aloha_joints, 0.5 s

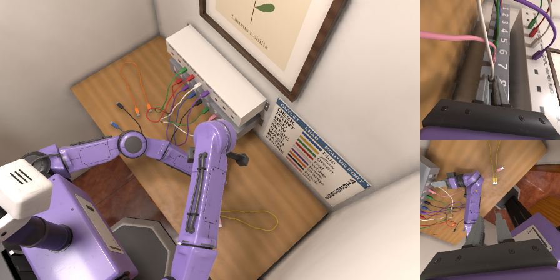R joints 152 17 51 79 17 -117 -58, 448 -77 404, -13 11 -99, -64 -77 0, 27. L joints 83 -10 56 50 -111 -128 76, 671 87 111, 69 72 1, 0 0 100, 12. Torso joints 725. Base. Camera 290 -302 1220, 26 31 -91, 78 -63 1
[1.443, -0.173, 0.974, 0.878, -1.934, -2.236, 1.329, 0.13, 2.652, 0.305, 0.887, 1.385, 0.291, -2.039, -1.019, 0.29, 0.725, 0.000, 0.000, 0.000]

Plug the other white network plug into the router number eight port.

[1.423, -0.218, 0.922, 0.752, -2.000, -2.073, 1.219, 0.00, 2.653, 0.305, 0.887, 1.384, 0.291, -2.039, -1.019, 0.29, 0.725, 0.000, 0.000, 0.000]
